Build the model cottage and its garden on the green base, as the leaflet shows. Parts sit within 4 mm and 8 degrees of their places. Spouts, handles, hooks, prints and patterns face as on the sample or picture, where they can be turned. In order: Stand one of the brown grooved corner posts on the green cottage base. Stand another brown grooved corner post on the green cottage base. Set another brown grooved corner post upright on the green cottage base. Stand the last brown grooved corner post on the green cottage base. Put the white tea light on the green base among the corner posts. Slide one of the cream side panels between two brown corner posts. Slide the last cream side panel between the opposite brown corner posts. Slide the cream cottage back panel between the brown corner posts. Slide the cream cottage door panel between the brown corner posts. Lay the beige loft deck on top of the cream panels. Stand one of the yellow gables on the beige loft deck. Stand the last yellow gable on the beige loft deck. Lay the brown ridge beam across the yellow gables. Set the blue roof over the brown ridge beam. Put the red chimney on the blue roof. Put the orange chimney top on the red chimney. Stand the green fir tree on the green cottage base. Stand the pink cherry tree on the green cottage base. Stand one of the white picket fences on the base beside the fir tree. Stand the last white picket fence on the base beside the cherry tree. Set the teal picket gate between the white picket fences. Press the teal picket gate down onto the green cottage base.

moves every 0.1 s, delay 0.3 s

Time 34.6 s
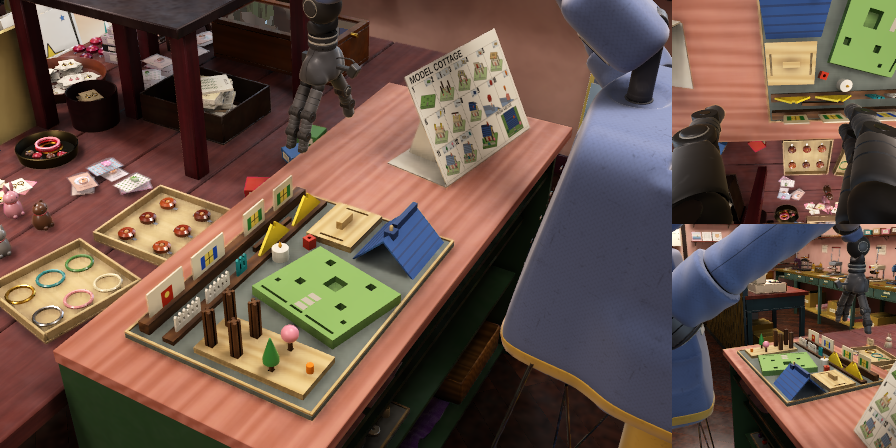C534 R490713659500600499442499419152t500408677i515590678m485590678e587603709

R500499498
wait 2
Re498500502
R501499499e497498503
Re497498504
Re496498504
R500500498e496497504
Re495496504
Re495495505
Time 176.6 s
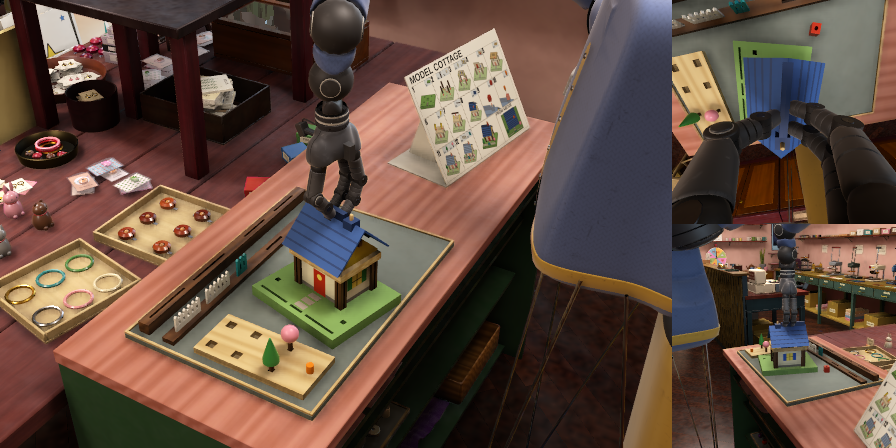C534 R497720591502600502570497571005t500486676i515514677m485514677e516579680

R501503499
R501503499
R501503499
R501503498
R501503498
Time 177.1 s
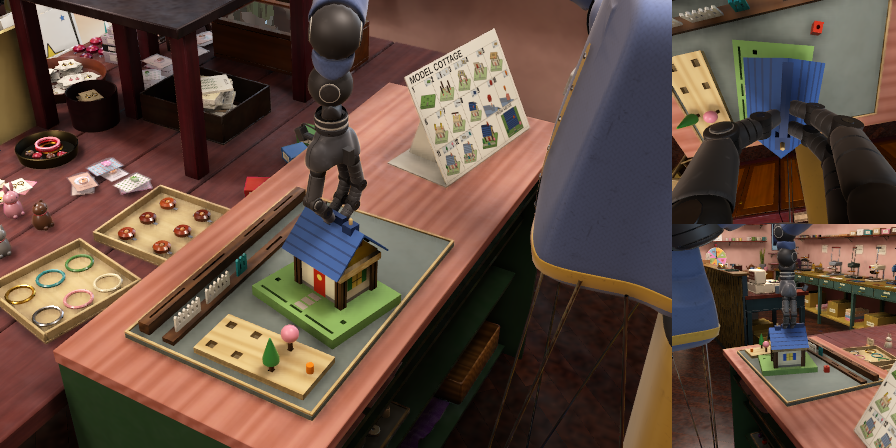C534 R497723590502600502570497571005t500486676i515514677m485514677e515581680

R501503499
R501503499
R501499499
hold
Rt500521490i500482492m500482492
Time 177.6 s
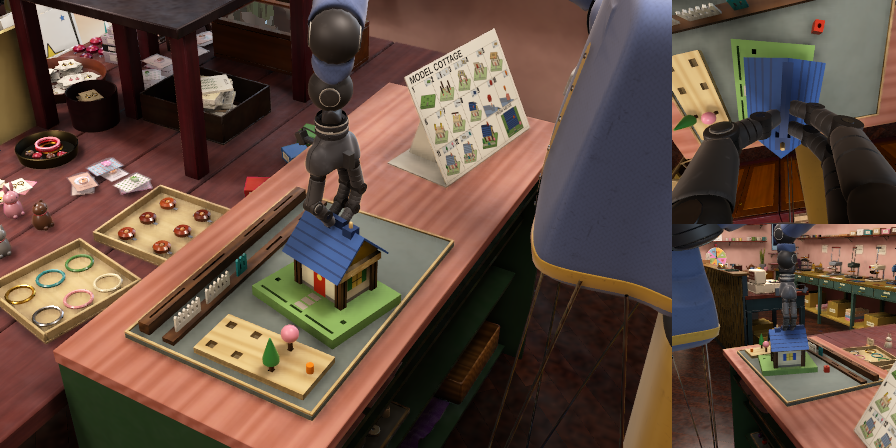C534 R497724590502600502570497571005t500486676i515514677m485514677e515583680

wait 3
Rt500516493i500487495m500487495
Rt500505498i500495498m500495498
Rt500499500i500501500m500501500
R501498498t500498500i500502500m500502500
R501490498t500497500i500503500m500503500
R501482499t500496500i500504500m500504500
R501473502t500491500i500508500m500508500
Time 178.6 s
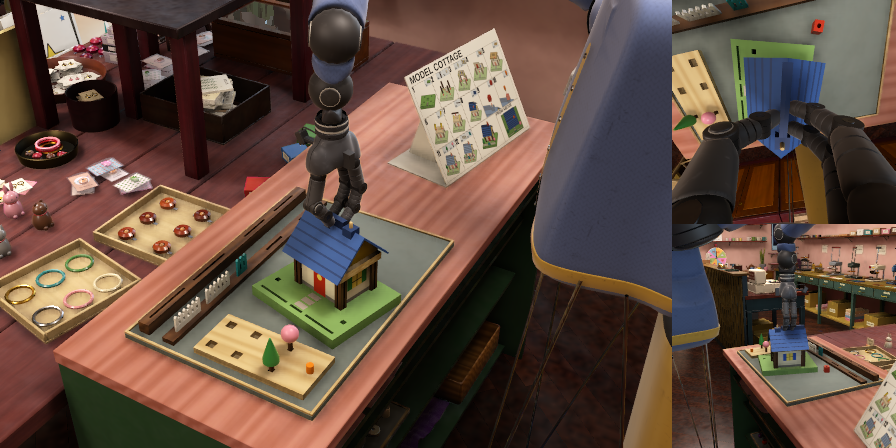C534 R497724590502600502570497571008t500484676i515515678m485515678e515582680

R503470508
R507479522500503500500e522486524
R511496536500507500500e525497535
R507516543500511500500
R501532543500513500500
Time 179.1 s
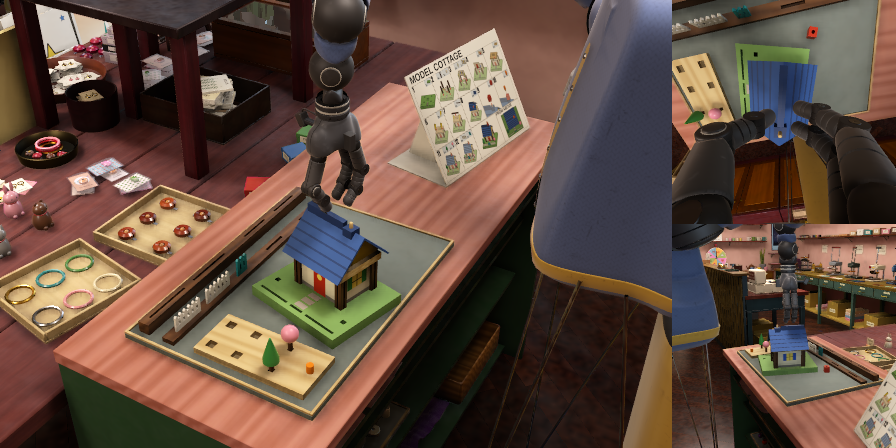C534 R498713593502600502571498571025t500475676i515523678m485523678e522574686

R492540538500514500500m500501500
R484543533500514501500i500501500e506535525
R478544527500514501500e502535518
R475544523500514502500e499536513
R476542518500512502500e497535509
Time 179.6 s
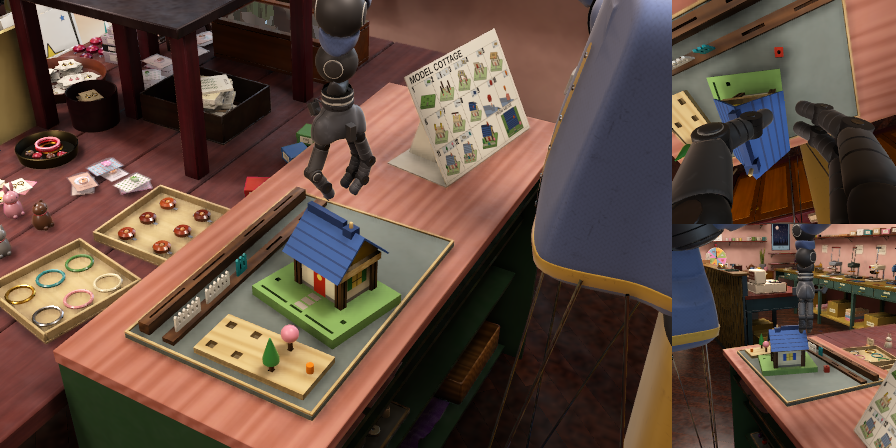C534 R497727616502600500585498553028t500474676i515524678m485524678e530588704

R481538513500509502500e495531504
R487532508500505501500
R492525504500502501500
R496517501e499520503
R499511499e501519505
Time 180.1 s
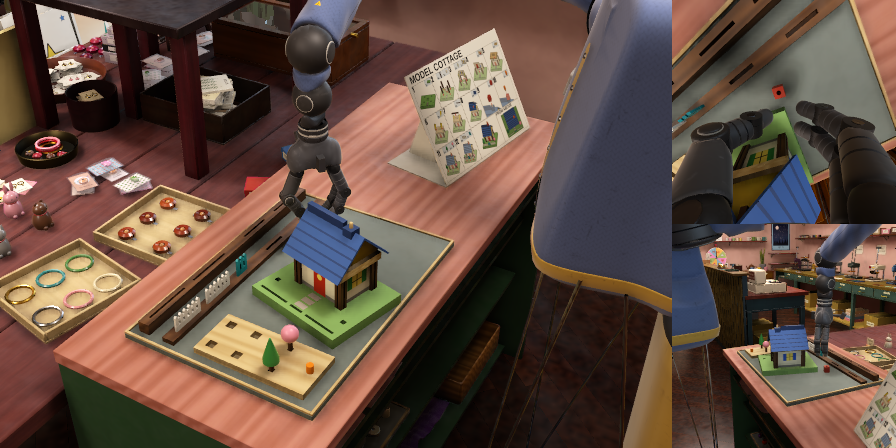C534 R485750627501600499594499534028t500474676i515525678m485525678e527605707

Re501512503
hold
hold
hold
hold
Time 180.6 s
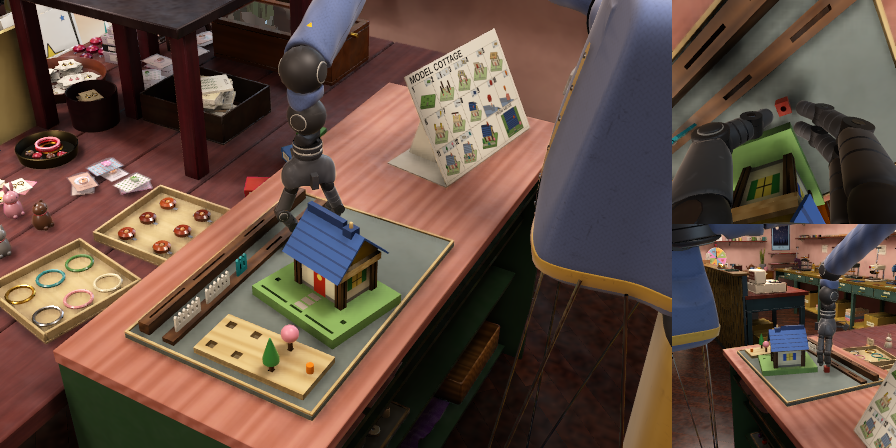C534 R483758629500600499594500533028t500474676i515525678m485525678e527611708

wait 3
R500504499500501500500t500501500i500499500m500499500
R499510499t500507498i500495499m500495499
R500512499501501501500t500502500i500499500m500499500
R500512499t500508498i500494499m500494499
R501509499t500501500i500499500m500499500
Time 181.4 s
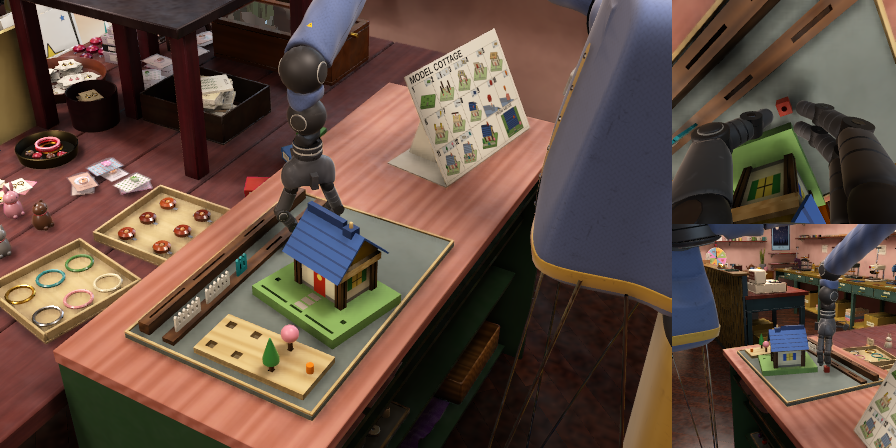C534 R483759628500600499595500532028t500475676i515525678m485525678e527613708

R501505499t500497501i500501501m500501501
hold
hold
R500499498
hold
